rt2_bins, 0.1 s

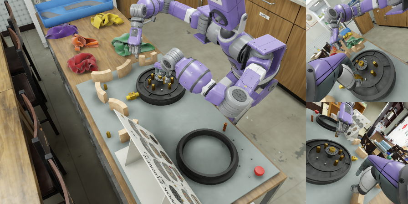R 482 -278 146, 0 0 -100, 71 71 0, 19, tips 15 23 125, 16 70 125, 6 43 74, -10 40 66. L 466 -22 148, 0 0 -100, 5 100 0, 3, tips 16 -34 123, 16 -60 125, 7 -45 63, -10 -43 55. Base. Camera 934 775 967, -31 -62 -73, -87 49 -4

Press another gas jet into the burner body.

0 128 128 128 128 128 128 206 128 128 128 128 128 128 128 128 128 128 128 128 117 114 126 128 128 114 255 128 128 128 128 128 128 128 128 128 128 128 128 128 128 128
